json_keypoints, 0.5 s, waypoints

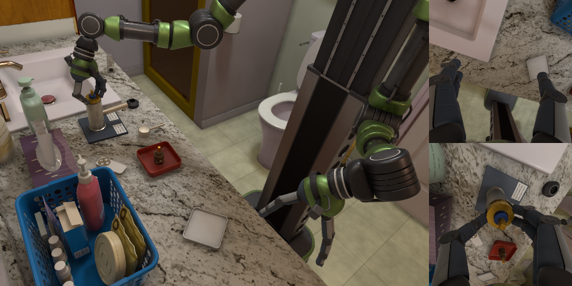R 619 -466 144, -12 -4 -99, -92 -38 12, 37, tips 0 -28 144, 12 26 146, -12 25 146. L 479 299 216, 34 0 -94, 24 -97 9, 126, tips 0 75 145, 12 -74 147, -12 -74 147. Base. Camera 885 430 776, -52 -53 -67, -78 61 13
{"right": {"points": [632.6, -461.3, 263.5, 644.8, -455.3, 140.9, 592.6, -477.0, 147.9], "thumb": [0.0, -28.5, 143.7], "index": [11.5, 26.3, 146.1], "middle": [-11.5, 24.9, 146.1]}, "left": {"points": [437.3, 299.1, 328.2, 496.3, 228.4, 222.1, 460.8, 369.5, 208.9], "thumb": [0.0, 75.2, 145.4], "index": [11.5, -74.1, 146.5], "middle": [-11.5, -74.1, 146.5]}, "base": [0.0, 0.0, 0.000]}

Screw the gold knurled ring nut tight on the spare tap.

{"right": {"points": [633.1, -470.7, 264.6, 640.9, -473.0, 143.0, 600.5, -460.4, 147.6], "thumb": [0.0, 3.8, 130.0], "index": [11.5, -1.0, 136.0], "middle": [-11.5, 0.2, 136.9]}, "left": {"points": [437.4, 299.2, 328.2, 496.3, 228.4, 222.1, 460.9, 369.5, 208.9]}, "base": [0.0, -0.1, 0.000]}
